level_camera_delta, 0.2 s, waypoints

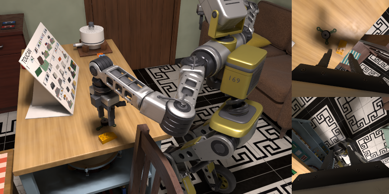R 337 484 1370, 0 100 0, 100 0 3, 42. L -130 594 709, 0 100 0, 68 0 -74, 52. Base. Camera 1509, 1 57 82, 100 -2 0

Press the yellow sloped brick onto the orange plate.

R500500500 L495525484500506500500 B500500500
